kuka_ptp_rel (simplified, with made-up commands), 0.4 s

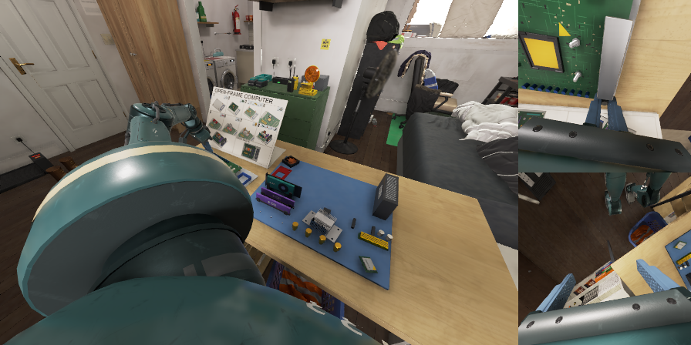R joints 114 67 -81 123 -65 109 -119, 328 -269 295, 1 1 -100, 0 100 1, 110. L joints 17 89 -47 34 129 -62 -52, 260 809 39, 28 6 -96, -22 97 0, 13. Torso joints 379. Base. Head 57 40. Camera 75 71 497, 42 64 -64, 84 -54 0

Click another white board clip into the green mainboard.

R: PTP_REL {A1 0.01, A2 0.07, A3 0.02, A4 0.02, A5 0.01, A6 0.01, A7 -0.04}
L: PTP_REL {A1 0.40, A2 -0.23, A3 0.27, A4 -0.32, A5 -0.81, A6 -0.56, A7 0.15}
L: GRIP(27.7)
